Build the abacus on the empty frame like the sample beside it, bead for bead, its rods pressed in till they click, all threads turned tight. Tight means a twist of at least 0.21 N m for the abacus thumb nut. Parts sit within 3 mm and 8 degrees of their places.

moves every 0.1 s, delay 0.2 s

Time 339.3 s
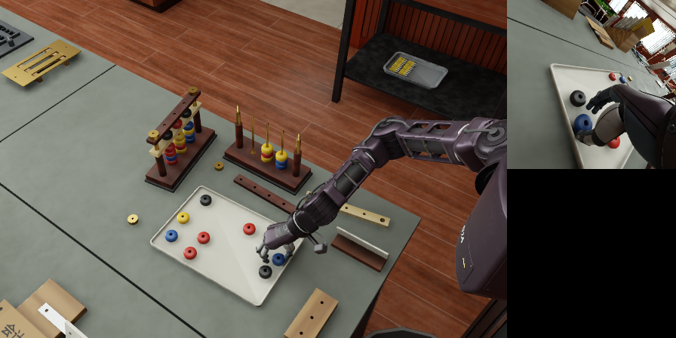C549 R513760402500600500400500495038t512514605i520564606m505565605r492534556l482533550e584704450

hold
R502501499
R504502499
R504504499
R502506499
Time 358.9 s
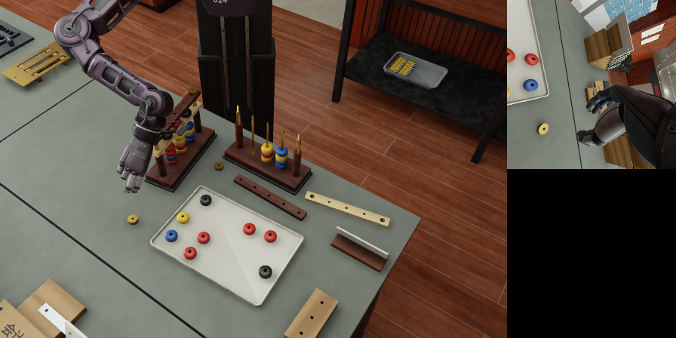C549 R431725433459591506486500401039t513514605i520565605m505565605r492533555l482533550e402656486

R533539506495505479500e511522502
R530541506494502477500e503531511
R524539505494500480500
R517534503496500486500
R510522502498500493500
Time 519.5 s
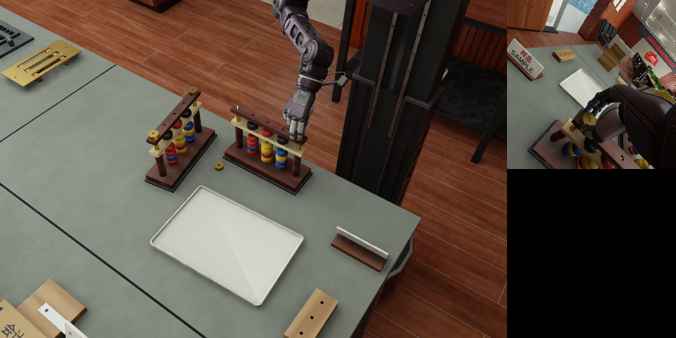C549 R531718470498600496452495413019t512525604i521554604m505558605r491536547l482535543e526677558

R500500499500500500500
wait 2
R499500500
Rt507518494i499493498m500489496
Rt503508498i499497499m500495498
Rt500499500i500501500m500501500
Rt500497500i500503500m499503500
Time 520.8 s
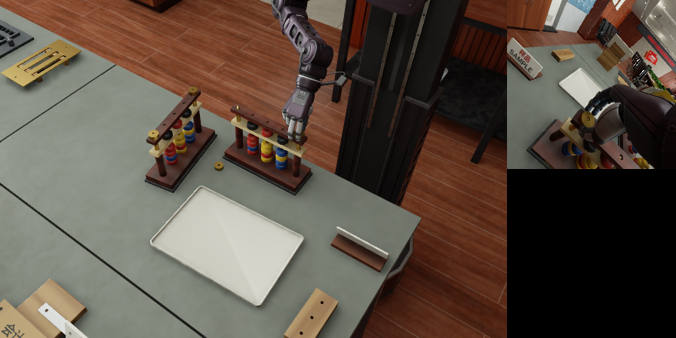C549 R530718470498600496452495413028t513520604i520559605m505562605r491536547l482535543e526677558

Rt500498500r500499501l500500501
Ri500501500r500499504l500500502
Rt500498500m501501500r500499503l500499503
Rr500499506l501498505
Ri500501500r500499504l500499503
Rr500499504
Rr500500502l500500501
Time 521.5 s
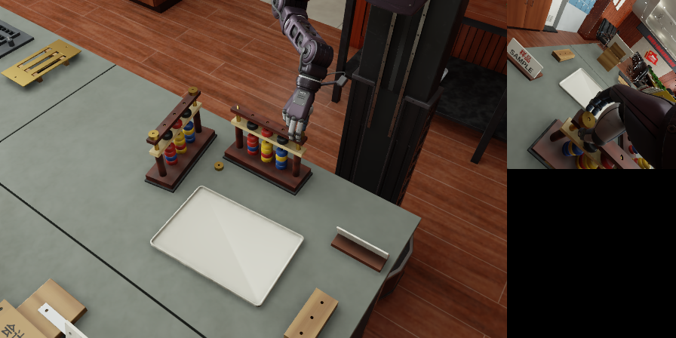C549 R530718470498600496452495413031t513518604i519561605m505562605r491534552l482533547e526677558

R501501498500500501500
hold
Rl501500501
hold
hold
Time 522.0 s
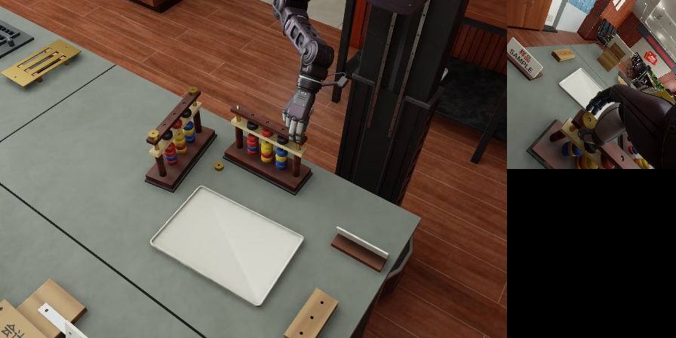C549 R530718470497600496452495413031t513518604i519561605m506562605r492534555l482533549e526677558

R499484499502500498500t500497500i500502500m500502500
R497471499505501497500t500495500i500504500m500504500
R490473501504504498500
R484482500501507499500e510505498
R477488501500511500500e561520499
R473495505500517501500e596526487
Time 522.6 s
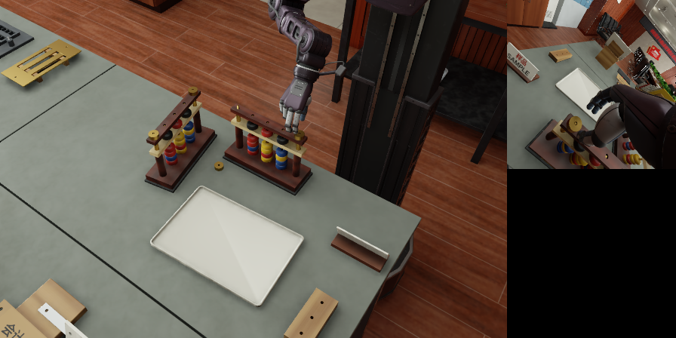C549 R527709470500600500448500414039t513513604i519565605m506565605r492534555l482533549e523677555

R470501510501522501500e591518475
R466504510502525501500e557508470
R460507509501527501500e530504470
R458511509501529501500e512503474
R459513509501530501500e500503477
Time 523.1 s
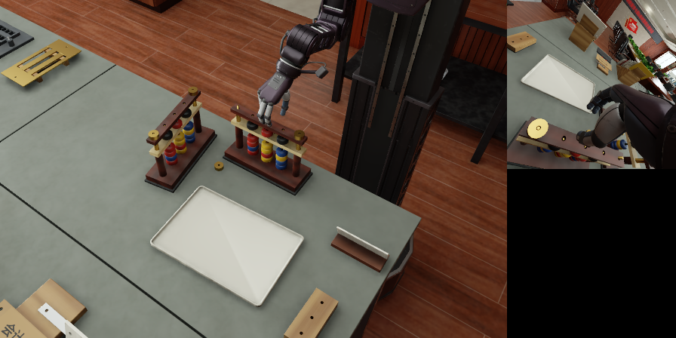C549 R512707474501600500422501437040t513513604i519565605m506566605r492534555l482533549e557685547

R462516508500529501500e491502480
R464519507500529501500e488502481
R466523506500529501500e484501482
R468526505501529501500e483500481
R471529505501529501500e483499480
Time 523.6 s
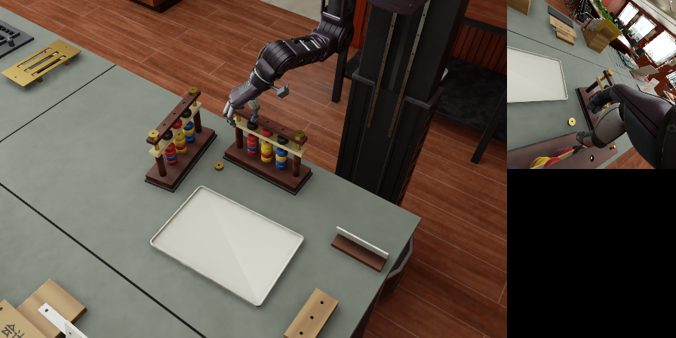C549 R491716479501600500401501485040t513513604i519565605m506566605r492534555l482533549e557687535

R474532505500529501500e482498479
R479535505500529501500e484497476
R483538504500529501500e483496474
R488539502500529501500e481494472
R491540502500528501500
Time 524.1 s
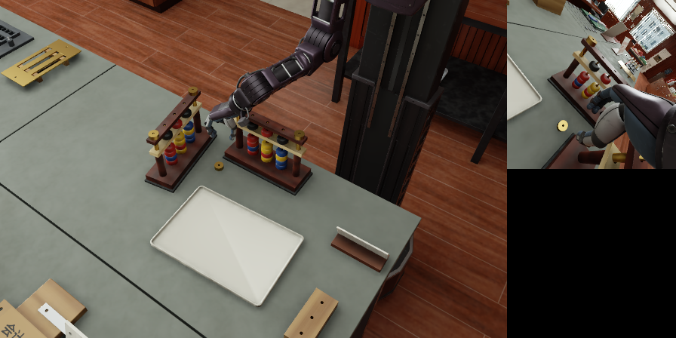C549 R477735482500600500409500542040t513513604i519565605m506566605r492534555l482533549e546686521

R495539501500523500500
R498536500500517500500
R500523500500510500500
R501509501
hold
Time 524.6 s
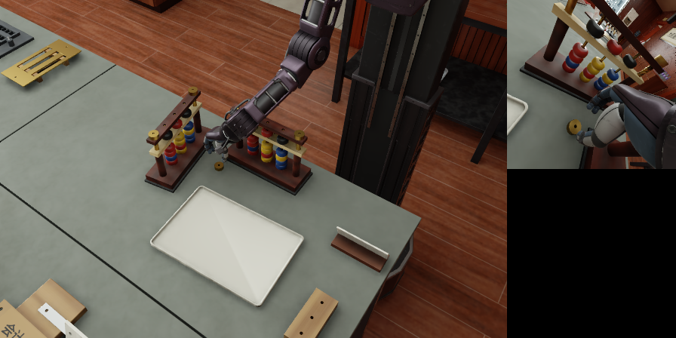C549 R473753482500600500430500571040t513513604i519565605m506566605r492534555l482533549e537681509

hold
hold
hold
hold
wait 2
R502508500
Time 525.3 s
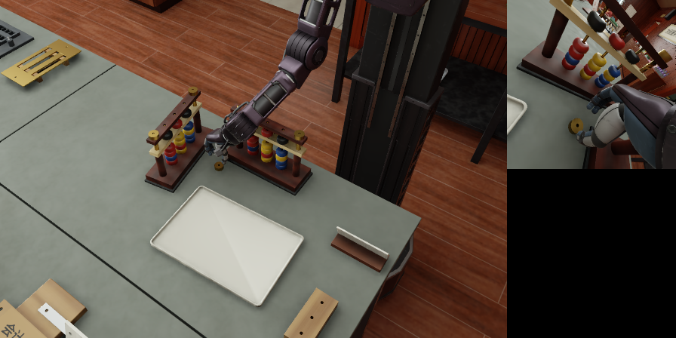C549 R473754483500600500431500572040t513513604i519565605m506566605r492534555l482533549e535680508

R502518499t500506500i500495500m500494500
R501522499t500502500i500499500m500498500
R500518499t500508500i500497500m500497500r500500499
R501510499t500504500i500496500m500495500r500500501
Rm500495500r500500501
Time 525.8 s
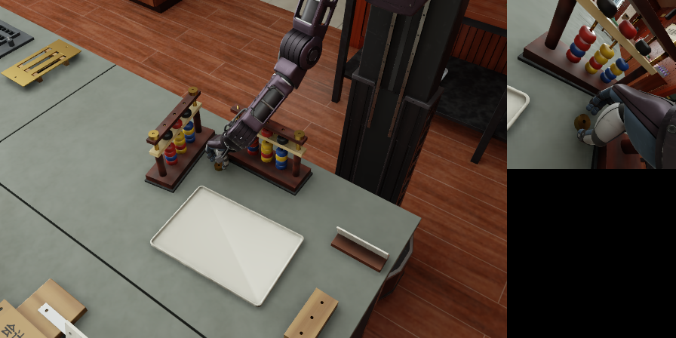C549 R474761483500600500431500572034t513516604i519563605m506563605r492534555l482533549e531678505

R501500500t500503500i500496500m500495500
Ri500496500m500496500
Rt500503500i500496500
Ri500499500r500500499
R501499500t501510498i500497499m499496498r500500497l500500499
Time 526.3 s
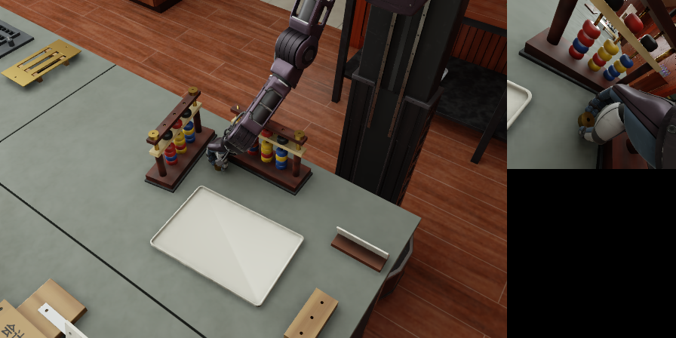C549 R474763482500600500430500572024t513520604i520557605m506557605r492534556l482533549e528676503

R501494500t501516495i499495498m499493497l500500498
R501486498500499500500t501516495i499494498
R500474490500493500500t501514496i499493498m500492497r500500498l500500498
R499464483500486500500t500510498i500494499m500493498r500500498l501500498
R499463486500479500500m500492498r500500498
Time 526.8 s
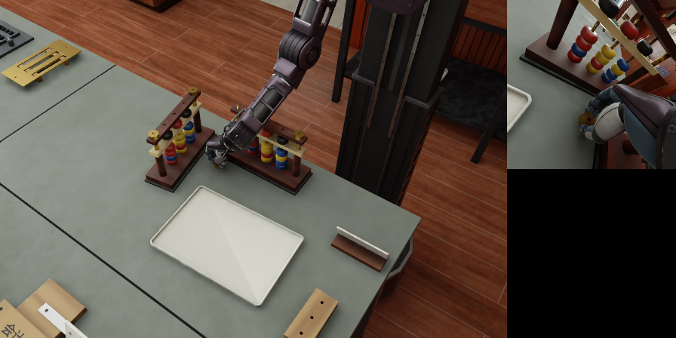C549 R473759482500600500429500571020t513523604i519556605m505556605r492534553l482533548e530678505

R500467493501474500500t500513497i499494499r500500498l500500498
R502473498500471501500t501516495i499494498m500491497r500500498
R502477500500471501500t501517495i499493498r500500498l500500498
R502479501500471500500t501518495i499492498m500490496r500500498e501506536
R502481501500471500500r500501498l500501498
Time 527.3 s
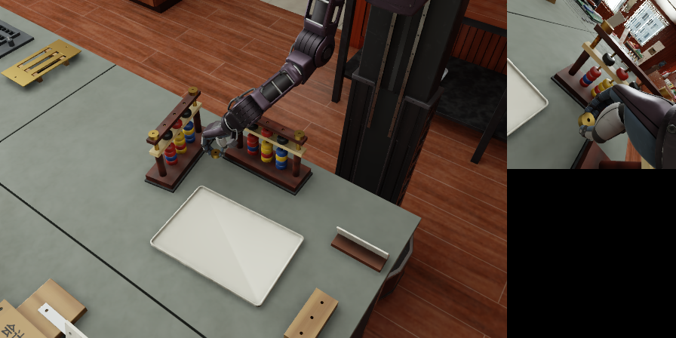C549 R473741477500600500405500530020t513523604i520555605m505556605r492534550l482533545e542685519

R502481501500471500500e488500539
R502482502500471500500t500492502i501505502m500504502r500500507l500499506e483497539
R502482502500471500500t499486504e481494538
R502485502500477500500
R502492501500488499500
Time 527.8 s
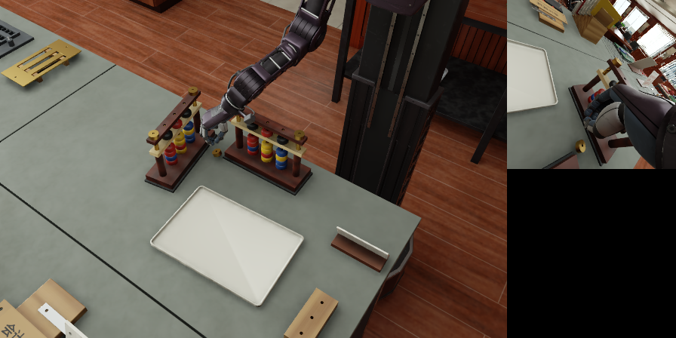C549 R474731478499600501402500478011t513529603i520553605m505552605r492533554l482533548e536684539

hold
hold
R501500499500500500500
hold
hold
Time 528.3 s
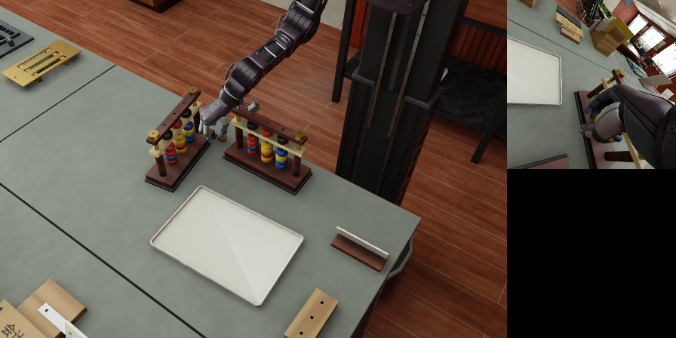C549 R474729478500600501405500468018t512524604i520555606m505554605r492534555l482533550e534683543

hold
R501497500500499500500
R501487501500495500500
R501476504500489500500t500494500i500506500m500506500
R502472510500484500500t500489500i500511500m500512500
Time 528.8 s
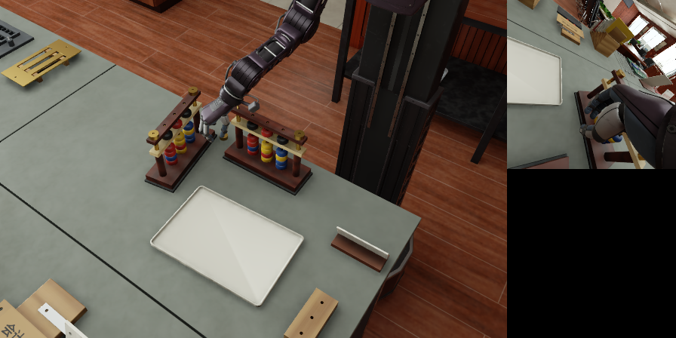C549 R474728479500600500406500466018t512524604i520555606m505554605r492534555l482533550e534683543

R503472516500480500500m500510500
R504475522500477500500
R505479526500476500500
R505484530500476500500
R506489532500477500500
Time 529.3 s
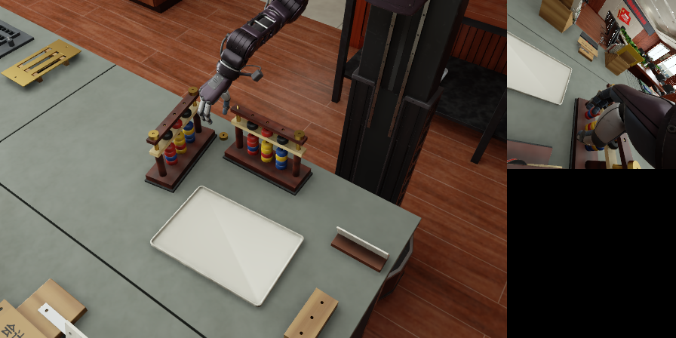C549 R475715487500600501422500437039t512513604i520565606m505565605r492534555l482533550e526677558

R506494533500477499500
R506498534500476499500
R505503534500476499500
R505508533500477500500
R505513529500477500500
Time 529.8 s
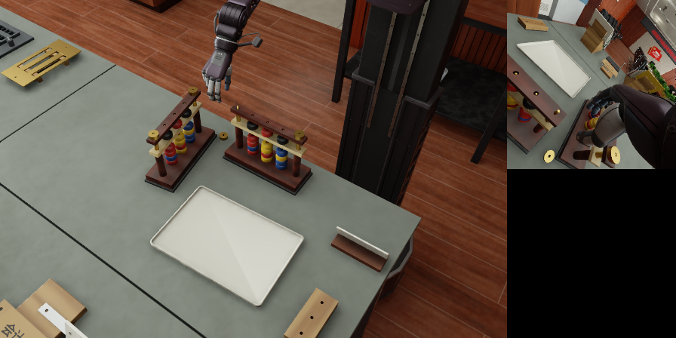C549 R478711504500600500456500410040t512513604i520566606m505565605r492534555l482533550e517656582

R505517525500478499500e472459500
R502524518500483500500
R499532510500488500500
R496543501
R494550494
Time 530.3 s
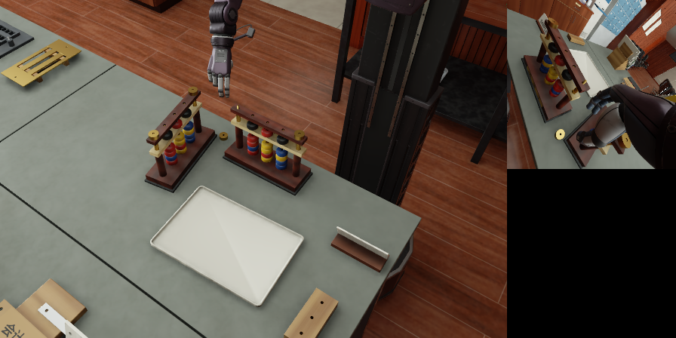C549 R480721518499600500491500400040t512513604i520566606m505565605r492534555l482533550e505635587

R493554490
R493553489500499501500
R496545491
R498534495
R500518499
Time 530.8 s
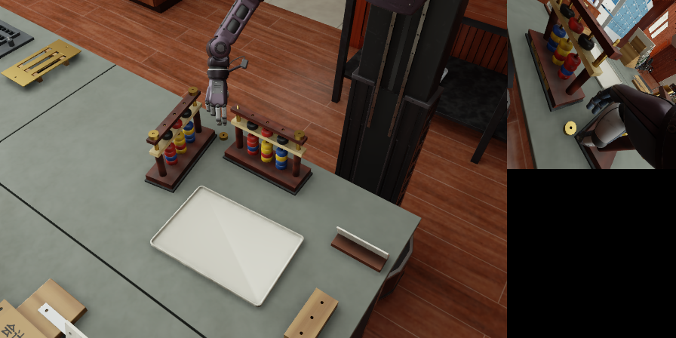C549 R476747515500600499495499400040t512513604i520566606m505565605r492534555l482533550e513660574

R500506500
hold
R501499500501500500500
hold
hold
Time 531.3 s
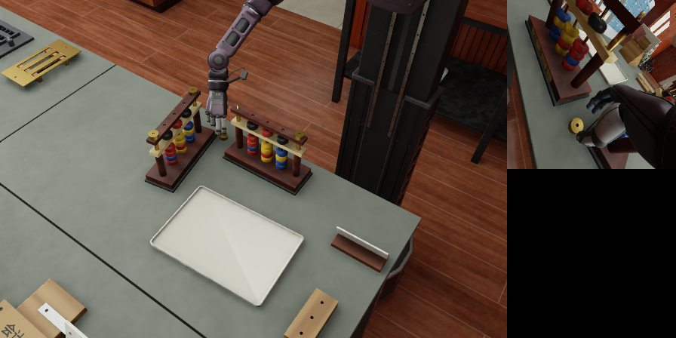C549 R476754514500600500495500400040t512513604i520566606m505565605r492534555l482533550e515667567

R500509499
R500519500
R500522499
R501519499
R501511499
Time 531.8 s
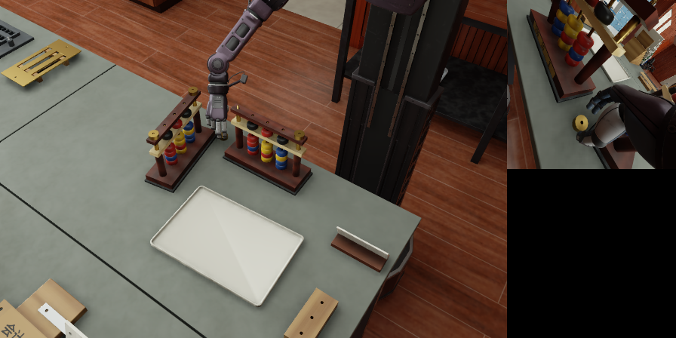C549 R476760514500600500496500400040t512513604i520566606m505565605r492534555l482533550e516671561

hold
hold
Rt500506500i500493500m500494500
Rt500503500i500498500m500499500
Rt501509499i500496499m500496499r500500499l500500499
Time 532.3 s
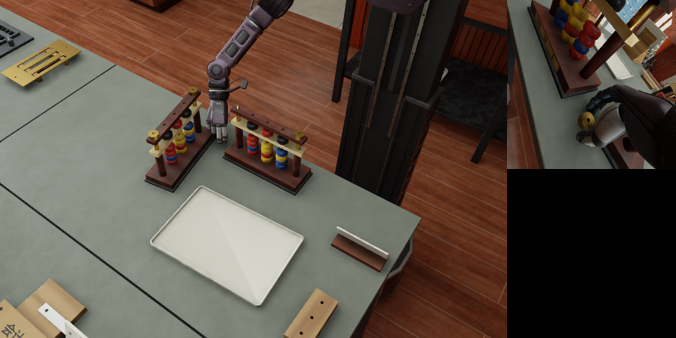C549 R476763514500600500495500400038t512514604i520564606m505564605r492534555l482533550e516672557

Rt500504500i500494500m500494500r499500500l500500501
Ri500495500m500495500r499500500
Rt500502500i500495500m500495500r500500501
Rt500503500i500497500m500497500
Rt500504500
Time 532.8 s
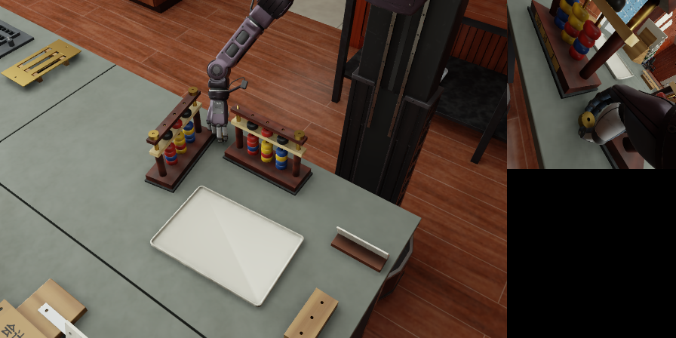C549 R476763514500600500495500400025t513520604i520557606m505558605r491534555l482533550e516672557

Rt500505499i500497499m500498499r500500499l501500499
Rt501512497i499494498m500495498r500500497l501500498
Rt502517495i499491497m500492496
Rm500492497l501500498
Rt501517495i499490497m500491497r500500498l501500498
Rr500500498
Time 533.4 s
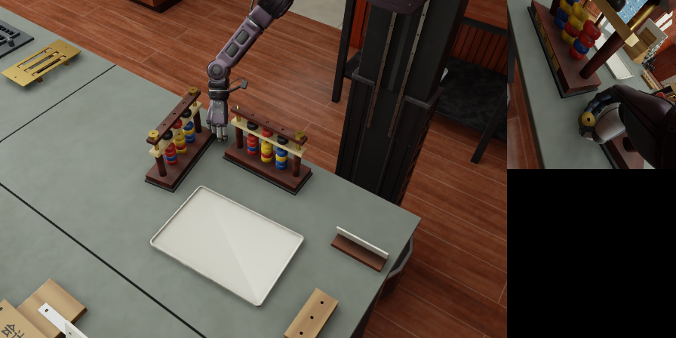C549 R476763514500600500495500400021t513522604i520555605m505556605r492534553l482533549e516672557

Rr500500498l500500498
Rt502517495r500500498l500500498
hold
R500498500i498491498r500500498l500500498
R500488500
R501477500
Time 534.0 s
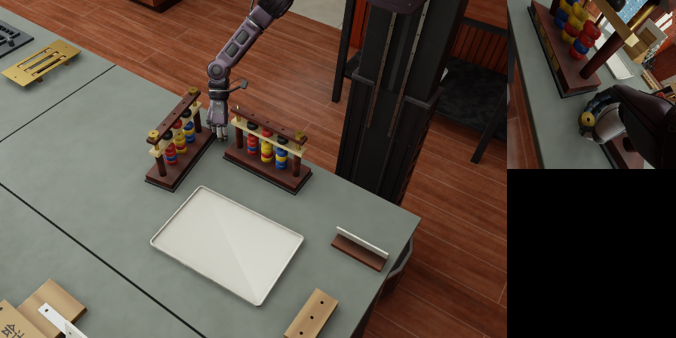C549 R476763514500600500495500400020t512522604i521555605m506555605r492534551l483533545e516672557

R502471501t502515496i498492498m499493498r500501498l500501499
R503468501500499500500t502512497i499494498m499495498
R504461503500497500500i499493498m500494498e488471531
R507455505500496500500r500501499l500501499e485463533
R508451506499495500500m500495498e485459531
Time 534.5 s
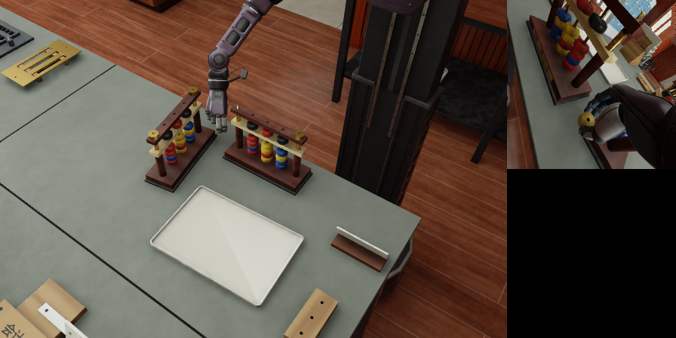C549 R476752515499600501496501400021t513522604i520555606m505555605r492534548l482534544e515666569

R508450505499495499500
R509450501500493499500
R509453496500490500500t501511497i499494498r499501500l500501500
R509459490500485500500
R509464485500482499500
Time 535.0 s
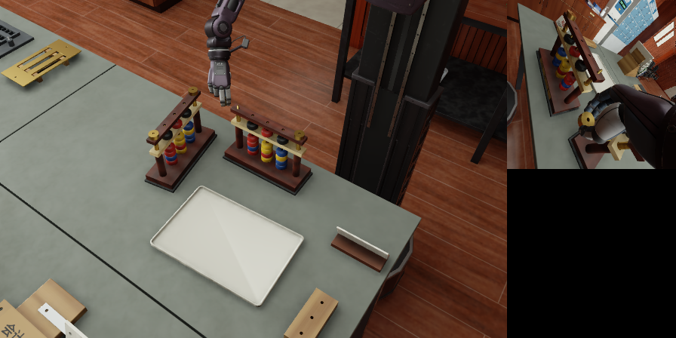C549 R479727518499600500505500400021t513522604i520555605m505555605r492535547l482535543e506644584

R508471482500482499500t501514496i498493498m500494498
R508477481500482500500t501516496i498492498m500493498
R510485476500483500500t501517495m500493497
R512492472500484500500i499491497
R513498471500486500500t501515495
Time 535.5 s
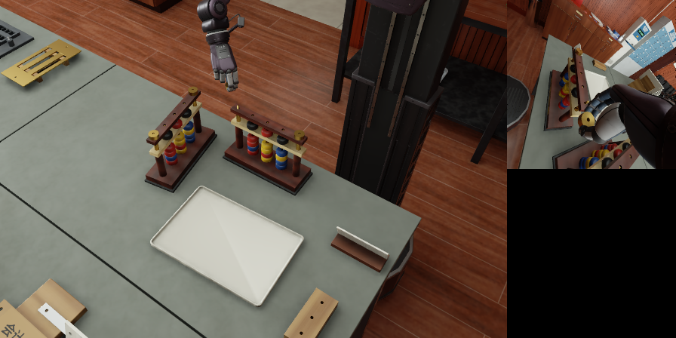C549 R484710511499600500534500406021t513522604i520555605m505555605r491536547l481535543e499632582

R512501474500488499500t501514496m500494498
R507502484500493499500t500510498i499494499m500496499
R503501493t500512497
hold
Rt501511497
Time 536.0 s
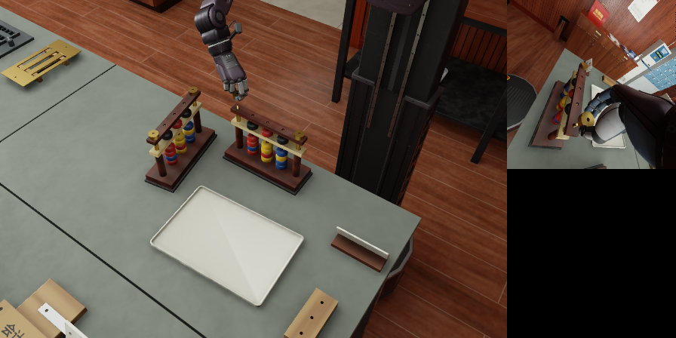C549 R489708498500600500555500417021t513522604i520555605m505555605r491536547l481535543e496642574

Rt501509498i499494498
Rt501508498i499495498m500496498e506508502
R501499499e514519502
Re519526501
Rt501512498i499494499m500496499e521529498
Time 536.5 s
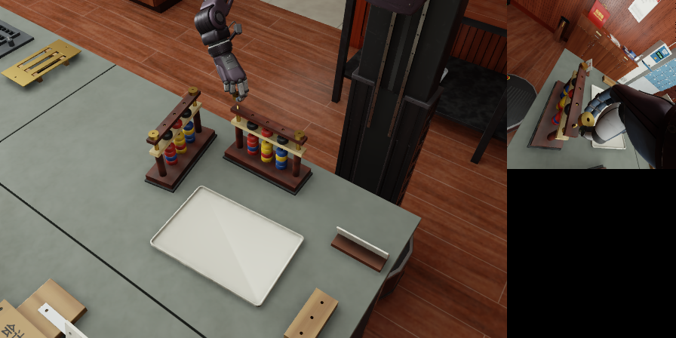C549 R489708498500600500555500417021t513522604i520555605m505555605r491536547l481535543e497644573

Rt501513497m500495499e520528496
hold
Rt500511497i499493498m500494498
Rt500509497m500495498
Rt500508498i499494498m500496498
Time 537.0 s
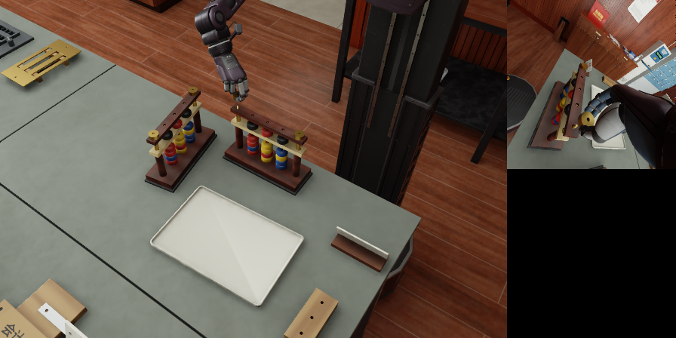C549 R489708498500600500555500416021t513522604i520556606m505555606r491536547l481535543e506656572

Rt500508498i500495499
R501502499t501510498
R501513500t501512497i499494498m500495498
R501521500e500502498
R501515500e498499499
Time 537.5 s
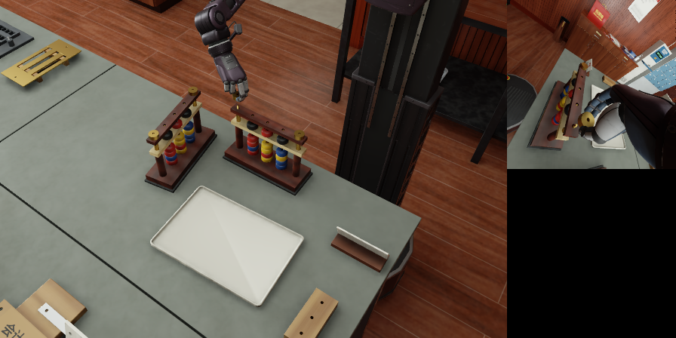C549 R489709498500600500555500416021t513521604i520555606m505555605r491536547l481535543e506656572

Rt501513496i499493498
Rt501512497
hold
R501500499t501512497
R500502499
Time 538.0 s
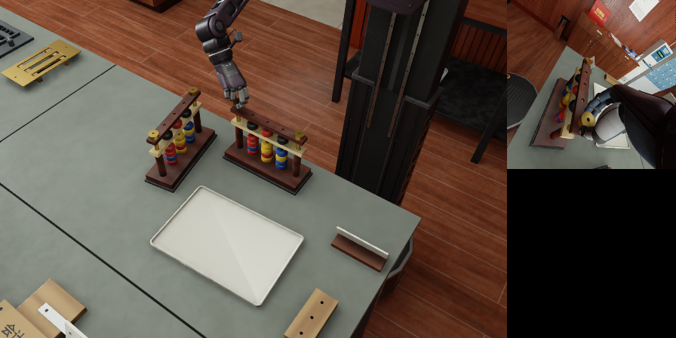C549 R489714498500600500555500416021t513522604i520555605m505555605r491536547l481535543e506657572

R500503499
R501503499
R501503499
R501503499
R501503499
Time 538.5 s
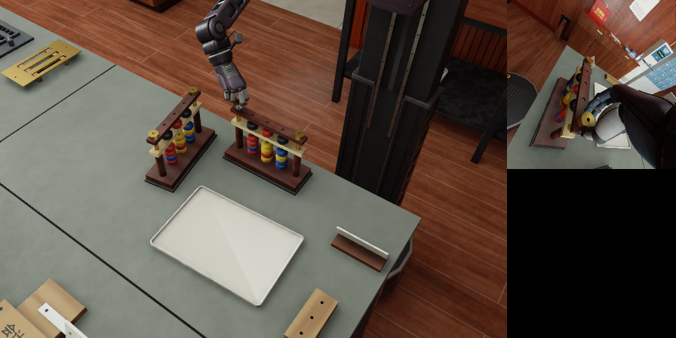C549 R489716498500600500555500416021t513522604i520555605m505555605r491536547l481535543e506657571

hold
hold
hold
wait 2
R501500500500509501500t501514496m500494498
R501501500500521501500
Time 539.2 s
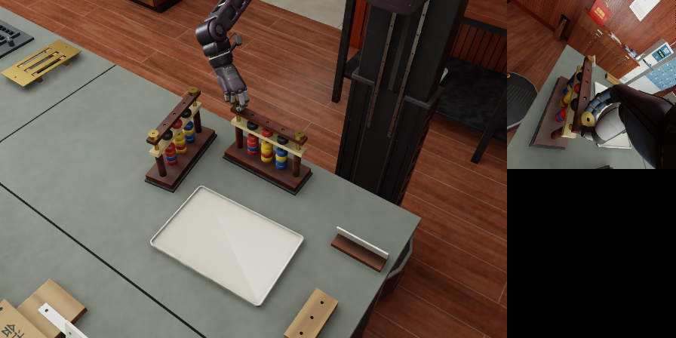C549 R489717498500600500555500416021t513522604i520555605m505555605r491536547l481535543e507658571

R502501500500537500500t501510498i499494499m500496499
R502501500500550500500t502507498i499496499m499497499e539514518
R502501499500555500500
R502501499500553500500e562537496
R501500499500550501500t502510498i499495499m500495499
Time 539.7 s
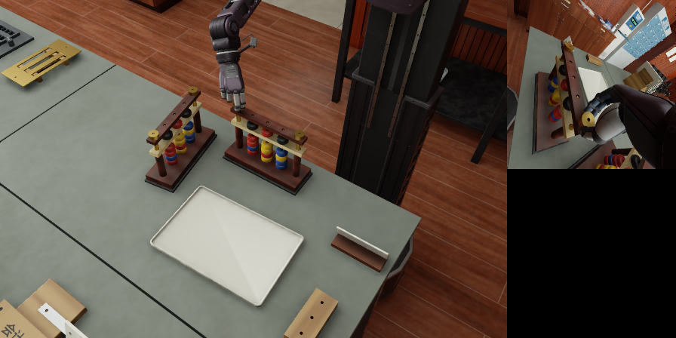C549 R489717498500600500509500400021t512522604i520555605m505556605r491536547l481535543e516660577

R501500499500547501500t503514497i499493499m500493498
R501501499500546500500t503516496i499492498m500492497
R501501499501546500500t503514496m500493497e545523460
R502501499501548500500t502511497i499494498m500495498e526515466
R501501499501549500500t502508499i499495499m500496499e511511471
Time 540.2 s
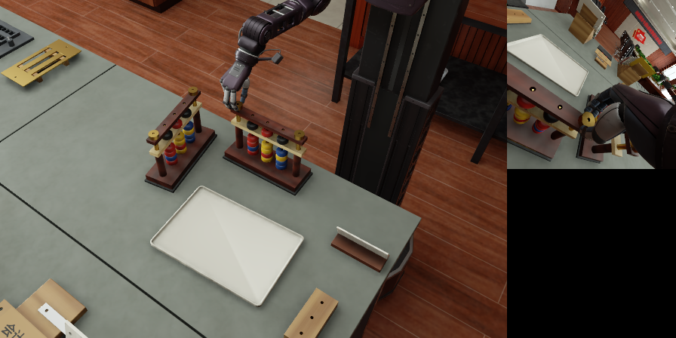C549 R489717498500600499423499436020t512522604i520555606m505556605r491536547l481535543e551680563

R500500499500546500500t502506499i499496499m500496499
R500500499500543501500t502505499l501499501e537512431
R501500498501533500500t501504499i499497499m500498499e540506430
R502501498502497500500t500503500i501500500m500501500l500501500e506500494
R501501499501462500500t500499500i500501500m500502500l500501499e475494556
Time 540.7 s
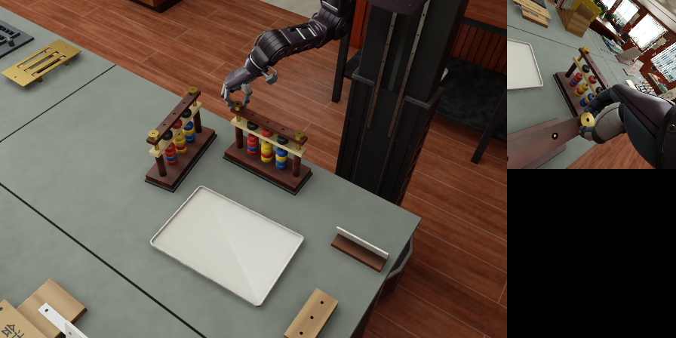C549 R489717498499600499400499506022t513520605i520555605m505554605r491536547l482535543e561685544

R501501502500447499500t500496500i500504500m500503500
R501500502500450499500t499496500i500504500m500503500
R502499499500464500500t499498500
R502499497500477500500i500501500
R502500497500483499500
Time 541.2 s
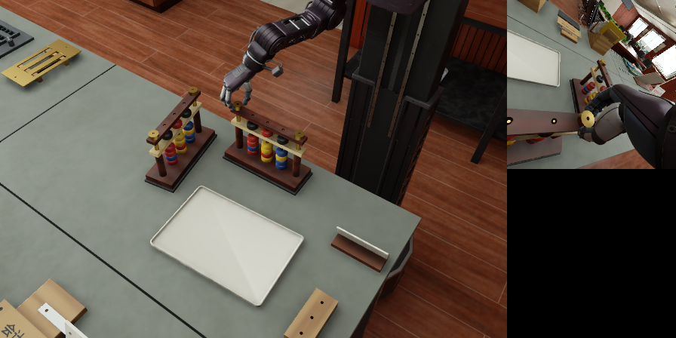C549 R489717499500600500409500458028t513519604i520559606m505559605r491536547l482536542e552681561

R501500499500484499500i500501500r500500501l500499502
R500500500500485500500t500501500r500500503
R500500500499482500500r500499503l500499503
R500500499500472500500r500498506l501498505
R501500498500460500500i499500500
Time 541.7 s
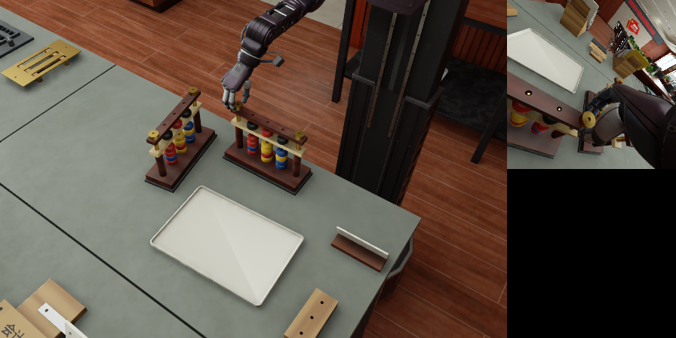C549 R489717498500600501429500430030t513518604i521560606m505560606r491536548l481535544e541675572

R501500498500452499500l500500502
R500500499500450499500r500500502l500500501e427444502
R498500500500448500500l500500501e440456488
R498499500500447500500t500504500i500495500m500496500l501499502
R499498499500445499500t500505499i500497499m500497499l501500501
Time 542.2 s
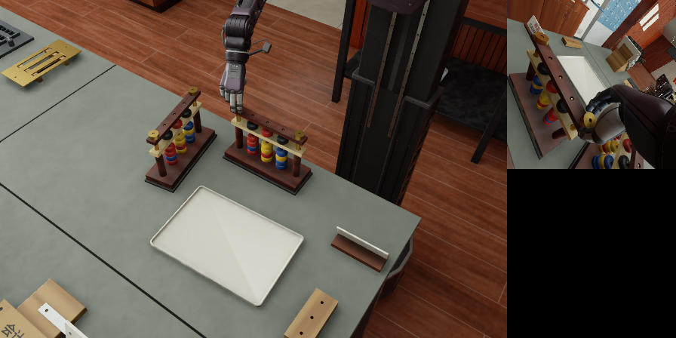C549 R490718498500600501492501400029t513519604i520561606m505560606r491534554l482533548e512654580

R501498498500448499500t500503500i500496500m500496500
R502498498499483499500t500504499i500496499m500497499
R501499499499527500500t500510497i500494498m500495498r500500498l500500498
R502500501500552501500t500517495i499492498m500493497e518493530
R503499499500556500500r500500497e537515528
